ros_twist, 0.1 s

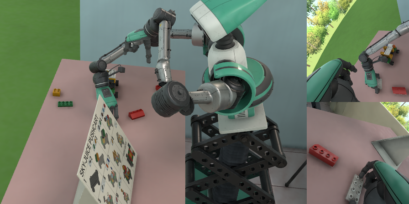R 524 40 7, 0 0 -100, -52 85 0, 37, tips 15 11 115, 15 81 115, 7 44 71, -10 40 62, -21 39 56. L 430 61 327, 1 1 -100, -91 42 0, 61, tips 15 5 124, 15 -98 125, 6 -44 74, -10 -40 66, -22 -39 59. Base. Camera 350 1708 1251, 0 -82 -57, -100 -6 8

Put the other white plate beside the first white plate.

right_twist: {linear: {x: 0.002, y: 0.000, z: 0.055}, angular: {x: 0.00, y: 0.00, z: 0.00}}
right_gripper: {position: 0.019}
right_thumb: {thumb_x: 0.007, thumb_y: 0.011, thumb_z: -0.008}
right_index: {index_x: 0.000, index_y: 0.000, index_z: 0.000}
right_middle: {middle_x: 0.000, middle_y: 0.000, middle_z: -0.015}
right_ring: {ring_x: 0.000, ring_y: 0.000, ring_z: 0.000}
right_little: {little_x: 0.000, little_y: 0.000, little_z: 0.000}
left_twist: {linear: {x: 0.000, y: 0.000, z: 0.000}, angular: {x: 0.00, y: 0.00, z: 0.00}}
left_gripper: {position: 0.061}
left_thumb: {thumb_x: 0.000, thumb_y: 0.000, thumb_z: 0.000}
left_index: {index_x: 0.000, index_y: 0.000, index_z: 0.000}
left_middle: {middle_x: 0.000, middle_y: 0.000, middle_z: 0.000}
left_ring: {ring_x: 0.000, ring_y: 0.000, ring_z: 0.000}
left_little: {little_x: 0.000, little_y: 0.000, little_z: 0.000}
cmd_vel: {linear: {x: 0.000, y: 0.000}, angular: {z: 0.00}}
